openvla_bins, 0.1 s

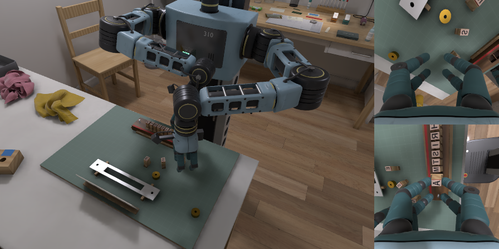R -21 8 847, -30 73 62, 49 -44 75, 15, tips 19 -16 131, 19 16 131, -19 15 131, -19 -15 131. L -9 113 734, -4 75 66, -20 -66 73, 25, tips 19 21 131, 19 -20 131, -19 -20 131, -19 20 131. Base. Camera 659, 4 -75 -66

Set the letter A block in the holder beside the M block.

127 131 131 128 128 128 1 128 128 128 128 128 128 128 128 128 128 128 128 128 128 128 128 128 128 56 128 128 128 128 128 128 128 128 128 128 128 128 128 128 128
